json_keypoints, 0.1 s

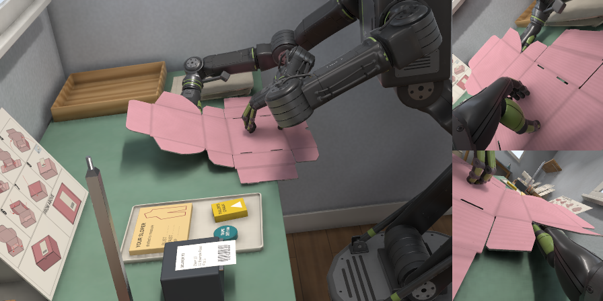R 608 -163 748, 8 37 -93, 21 90 38, 29, tips 55 104 75, 27 144 97, 5 153 102, -17 145 97, -40 123 85. L 388 -49 799, 4 -2 -100, -98 20 -4, 61, tips 15 -8 125, 20 -84 126, 4 -85 125, -12 -86 122, -28 -88 110. Base. Camera 416 1632 1598, 5 -89 -46, -99 1 -14
{"right": {"points": [598.1, -206.8, 859.7, 603.1, -184.9, 739.2, 613.4, -140.6, 757.7], "thumb": [55.1, 104.0, 74.6], "index": [26.8, 143.6, 96.9], "middle": [4.8, 152.8, 102.5], "ring": [-17.5, 145.1, 97.5], "little": [-39.8, 122.9, 85.0]}, "left": {"points": [383.8, -46.9, 919.1, 348.5, -40.6, 797.6, 427.8, -57.2, 800.7], "thumb": [15.5, -8.0, 124.8], "index": [20.5, -83.8, 125.6], "middle": [3.8, -84.6, 124.8], "ring": [-12.4, -86.4, 121.7], "little": [-27.7, -88.1, 109.6]}, "base": [0.0, 0.0, 0.000]}

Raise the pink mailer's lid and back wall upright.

{"right": {"points": [580.4, -197.1, 869.1, 584.3, -174.9, 748.7, 592.8, -130.2, 767.2], "thumb": [56.1, 104.0, 74.6], "index": [27.0, 143.1, 97.2], "middle": [4.8, 152.9, 102.3], "ring": [-17.4, 144.4, 97.1], "little": [-39.9, 123.4, 84.6]}, "left": {"points": [384.5, -47.2, 911.4, 345.7, -39.5, 790.8, 426.7, -56.5, 792.1], "thumb": [16.1, -7.4, 124.3], "index": [21.5, -86.8, 125.6], "middle": [4.4, -85.9, 125.6], "ring": [-12.5, -86.4, 121.7], "little": [-28.1, -90.0, 108.9]}, "base": [0.2, -0.1, 0.000]}
